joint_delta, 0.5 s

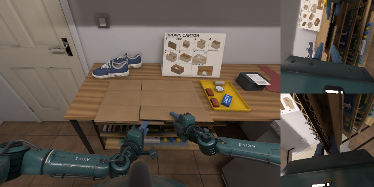R joints 48 53 -94 106 -39 -36 28, 510 -160 36, 86 38 -35, -39 2 -92, 19. L joints 44 28 -98 111 -36 -64 10, 433 -24 61, 87 -42 -27, -29 1 -96, 26. Torso joints 483. Base. Head 0 42. Camera 112 0 548, 74 0 -67, 0 -100 0

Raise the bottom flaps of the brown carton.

R536503474503590529460481 L501484505472499511505500 B500500500
